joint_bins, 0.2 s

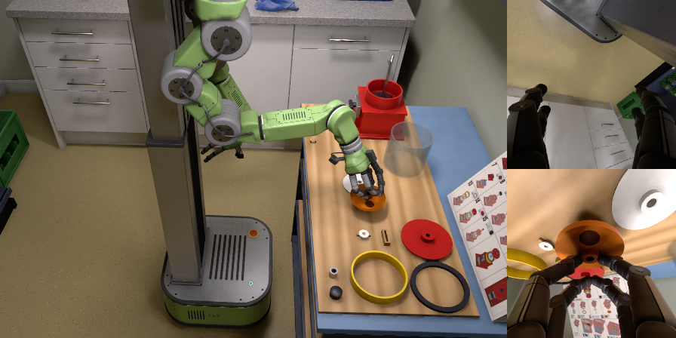R joints -5 -41 62 78 4 -82 -31, 495 -242 944, 50 -28 -82, 48 88 0, 20, tips 18 -19 147, 18 16 146, -18 6 146, -18 -6 146. L joints -3 -41 38 30 147 65 -152, -2 257 612, -44 24 -87, -80 -55 25, 126, tips 18 74 147, 18 -74 147, -18 -74 147, -18 74 147. Torso joints 828. Base. Camera 176 -1187 1939, -2 71 -70, 100 4 1

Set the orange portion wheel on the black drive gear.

110 130 144 128 133 97 152 9 128 129 127 128 125 127 128 125 127 128 130 127 128 128 128 128 128 128 128 255 128 128 128 128 128 128 128 128 128 128 128 128 128 128 128 128
